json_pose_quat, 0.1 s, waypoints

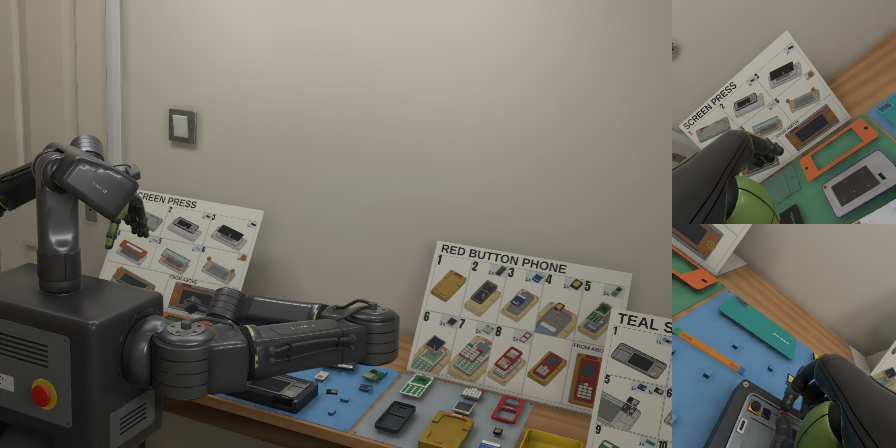R 442 -118 30, 15 0 -99, 99 -7 15, 0, tips 17 36 106, 19 56 108, 7 45 66, -10 41 59, -21 41 54. L 472 235 246, 0 0 -100, -100 0 0, 96, tips 15 12 123, 21 -106 124, 4 -106 125, -13 -107 122, -28 -104 102. Base. Camera -855 -837 726, 89 39 -25, 41 -91 6
{"right": {"position": [0.442, -0.118, 0.030], "rotation": [0.051, 0.730, 0.680, 0.054], "gripper": 0.000, "thumb": [0.017, 0.036, 0.106], "index": [0.019, 0.056, 0.108], "middle": [0.007, 0.045, 0.066], "ring": [-0.010, 0.041, 0.059], "little": [-0.021, 0.041, 0.054]}, "left": {"position": [0.472, 0.235, 0.246], "rotation": [0.001, 0.708, -0.707, -0.001], "gripper": 0.096, "thumb": [0.015, 0.012, 0.123], "index": [0.021, -0.106, 0.124], "middle": [0.004, -0.106, 0.125], "ring": [-0.013, -0.107, 0.122], "little": [-0.028, -0.104, 0.102]}, "base": [0.000, 0.000, 0.000]}

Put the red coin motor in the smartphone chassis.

{"right": {"position": [0.442, -0.117, 0.024], "rotation": [0.049, 0.730, 0.679, 0.054], "thumb": [0.019, 0.039, 0.104], "index": [0.020, 0.053, 0.107], "middle": [0.007, 0.044, 0.067]}, "left": {"position": [0.472, 0.236, 0.246]}, "base": [0.001, 0.000, 0.000]}
